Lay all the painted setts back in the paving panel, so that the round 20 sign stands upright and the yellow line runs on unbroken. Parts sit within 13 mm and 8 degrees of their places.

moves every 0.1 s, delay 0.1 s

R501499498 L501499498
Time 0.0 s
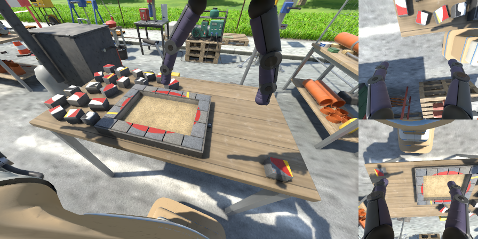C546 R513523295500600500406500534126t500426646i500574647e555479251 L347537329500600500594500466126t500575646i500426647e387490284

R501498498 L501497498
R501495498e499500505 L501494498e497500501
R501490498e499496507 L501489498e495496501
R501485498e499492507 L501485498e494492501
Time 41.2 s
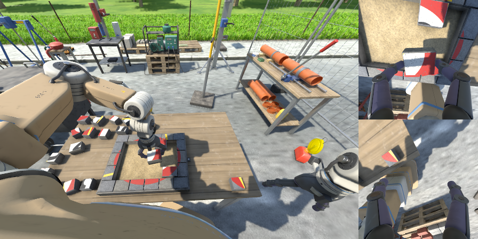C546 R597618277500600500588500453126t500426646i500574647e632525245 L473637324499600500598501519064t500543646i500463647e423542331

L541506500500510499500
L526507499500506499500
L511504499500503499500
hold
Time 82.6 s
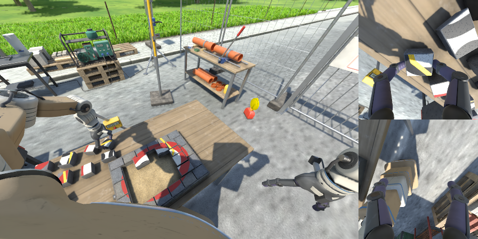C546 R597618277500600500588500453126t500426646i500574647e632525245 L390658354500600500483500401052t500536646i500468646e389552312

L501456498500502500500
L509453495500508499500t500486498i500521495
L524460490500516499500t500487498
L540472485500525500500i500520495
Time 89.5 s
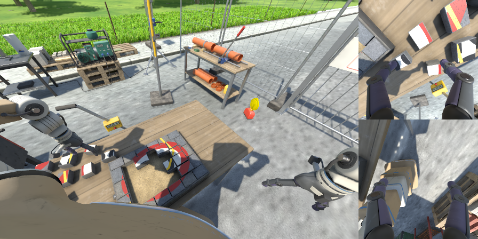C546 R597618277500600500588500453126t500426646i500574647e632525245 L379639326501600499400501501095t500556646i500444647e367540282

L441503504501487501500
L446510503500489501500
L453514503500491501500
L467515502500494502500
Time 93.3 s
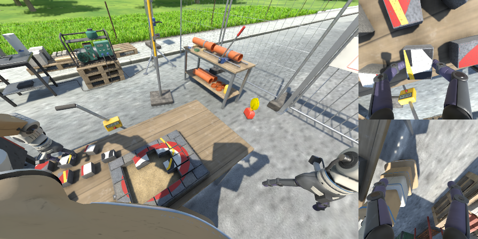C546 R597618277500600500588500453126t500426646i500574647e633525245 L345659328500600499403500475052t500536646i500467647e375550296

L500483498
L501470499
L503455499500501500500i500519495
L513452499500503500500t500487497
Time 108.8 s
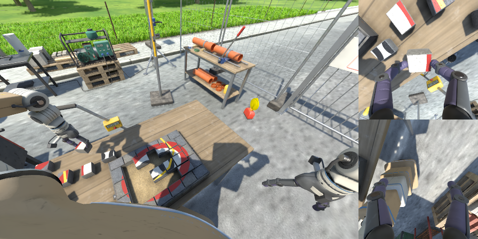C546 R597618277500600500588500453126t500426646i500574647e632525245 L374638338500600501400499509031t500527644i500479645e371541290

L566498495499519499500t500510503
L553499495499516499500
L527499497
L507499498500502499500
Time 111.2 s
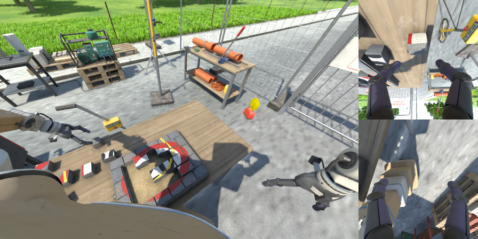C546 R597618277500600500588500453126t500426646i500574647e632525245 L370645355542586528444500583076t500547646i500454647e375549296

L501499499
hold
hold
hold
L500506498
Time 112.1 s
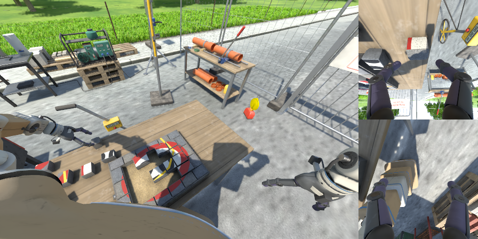C546 R597618277500600500588500453126t500426646i500574647e632525245 L370651355542587528444500583076t500547646i500454647e377555298

L500517498
L500511499
L501506498
L501502498
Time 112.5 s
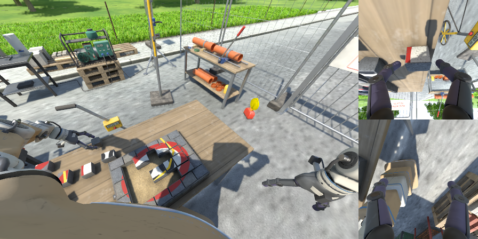C546 R597618277500600500588500453126t500426646i500574647e632525245 L369659355542587528444500583076t500547646i500454647e383567299

hold
hold
hold
Lt500488500i500512500
hold
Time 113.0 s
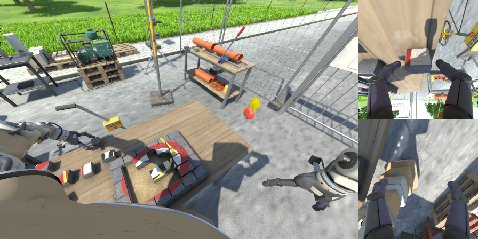C546 R597618277500600500588500453126t500426646i500574647e632525245 L369660355542587528444500583076t500547646i500454647e384569299

Lt500488500i500512500
Lt500496499i500506499
Lt500486497i500520496
Lt500476492i500535488
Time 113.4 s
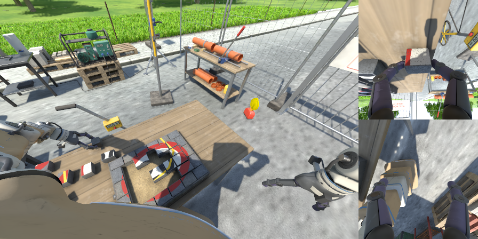C546 R597618277500600500588500453126t500426646i500574647e632525245 L369660355542587528444500583050t500533646i500467646e384569299

Lt500471490i500541483
Lt500474492i500537486
L501497498t500476493i500534488
Lt500479494i500531490
L501496498t500481495i500528492
Lt500482496i500526493
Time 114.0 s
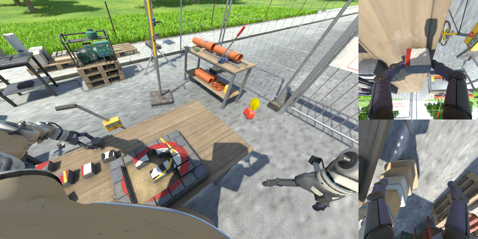C546 R597618277500600500588500453126t500426646i500574647e632525245 L369660355542587528444500583048t500532645i500468646e384569299

Lt500483496i500525493
hold
L501494499t500484496i500523494
L501489499
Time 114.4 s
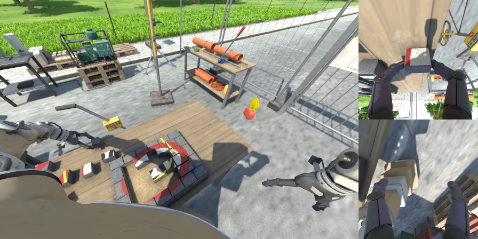C546 R597618277500600500588500453126t500426646i500574647e632525245 L369660355541587528444500583048t500532646i500468646e383568299

L501481499
L501472499
L501466498499500501500t500485496i500522494
L501464498498501502500
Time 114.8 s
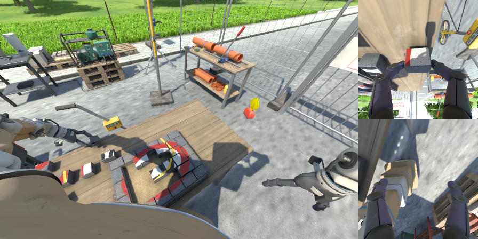C546 R597618277500600500588500453126t500426646i500574647e632525245 L370653355541587528444500583048t500532646i500468646e378558298

L506468499497504505500
L514472501495509509500i500523494
L524477502492513514500e507487513
L533482503490517519500e512489521
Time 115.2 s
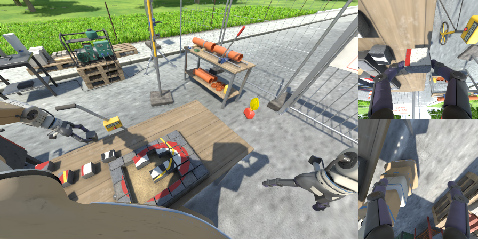C546 R597618277500600500588500453126t500426646i500574647e633525245 L372641355536591522449499586048t500532646i500468646e375544297

L538488502489520523500e519490526
L539490504491521525500
L539493503493521527500
L537496503496521527500
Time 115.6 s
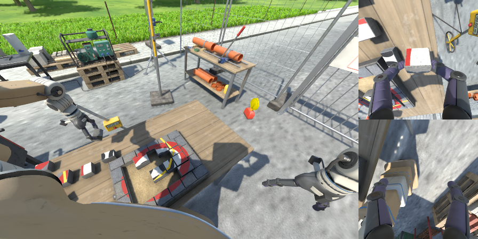C546 R597618277500600500588500453126t500426646i500574647e632525245 L385636356507600502475500597048t500532646i500468646e381540306

L537499503498521527500
L537501501500521526500
L537504500502521527500e559506536
L535509499504520527500e570513533
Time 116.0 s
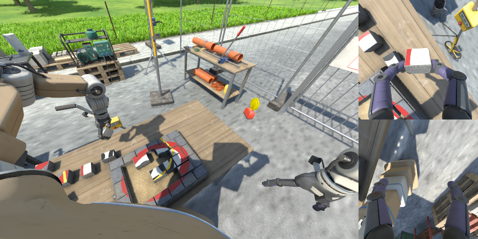C546 R597618277500600500588500453126t500426646i500574647e632525245 L399636357468595503506499600048t500532646i500468646e397539320

L532513499506520525500e572524524
L530519499507519524500e572536513
L525524498508517521500e569542503
L519526498508516518500e560546492
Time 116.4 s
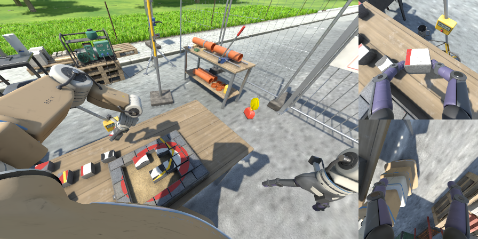C546 R596618277500600500588500453126t500426646i500574647e632525245 L412642358438575524536500593048t500532646i500468646e425548330

L513523498507512514500
L507516497505508509500
L503510498503505504500
hold
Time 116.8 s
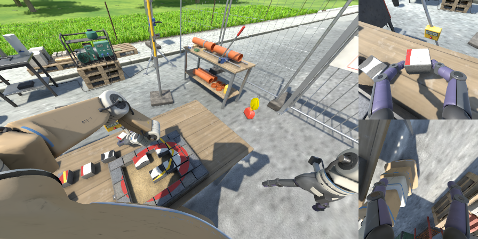C546 R596618277500600500588500453126t500426646i500574647e631525245 L418652358430557542552501585048t500532646i500468646e445565326

L499500499501500500500
hold
hold
L499501499
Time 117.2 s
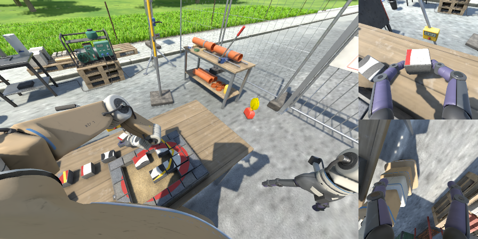C546 R596618277500600500588500453126t500426646i500574647e632525245 L418654358430556544553500584048t500532646i500468646e446567325

L499505498500501500500
L499509498
L499511499
L499510499
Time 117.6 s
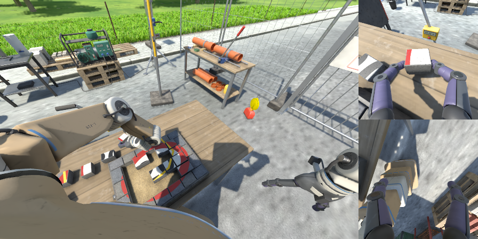C546 R596618277500600500588500453126t500426646i500574647e632525245 L418656358430556545554500584048t500532646i500468646e446569324

L500507499
L500504498e500507497
L500502499e498507497
L499501499e498505498
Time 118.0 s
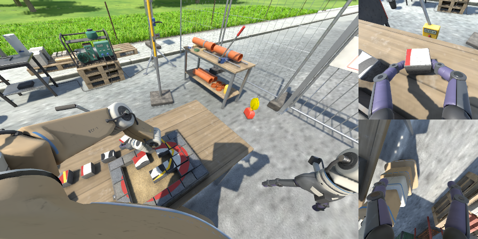C546 R596618277500600500588500453126t500426646i500574647e632525245 L418660358430556545554500584048t500532646i500468646e447573322

L499500499500500500500
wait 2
Lt500492499i500512498
Lt500499500i500500501
L498499499t500502500i500498500
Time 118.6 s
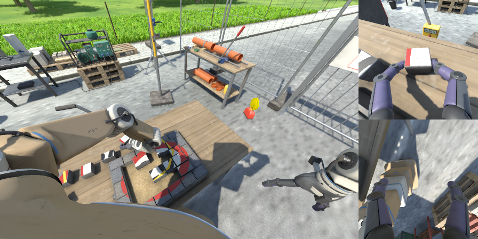C546 R596618277500600500588500453126t500426646i500574647e631525245 L418661358430556545554500584049t500533646i500468646e446574322

Lt500504500i500496500
Lt500510500i500490500
Lt500522500i500480500
Lt500517500
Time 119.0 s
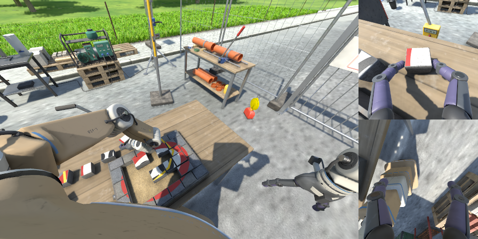C546 R596618277500600500588500453126t500426646i500574647e632525245 L418661358430556545554500584059t500538646i500463647e446574322

hold
hold
hold
hold
hold
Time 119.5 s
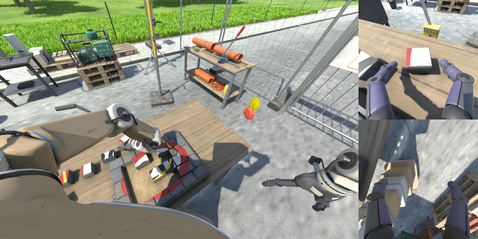C546 R596618277500600500588500453126t500426646i500574647e632525245 L418661358430556545554500584093t500555646i500446647e446574322

hold
L500497499
L500494499
L499489499
L499481499
L500472499e502475512
